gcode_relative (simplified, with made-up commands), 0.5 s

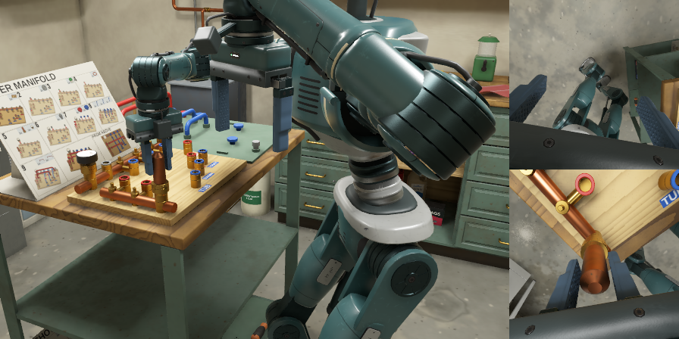R 431 -63 990, 0 0 -100, -85 -52 0, 34. L 270 309 1186, 0 1 -100, 58 -82 0, 110. Base. Camera 340 953 1399, -11 -92 -39, -99 12 0

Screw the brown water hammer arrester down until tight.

T1 G91 G1 X0.2 Y0.2 Z-0.3 A0.2 B0.2 C58.4 S34.5
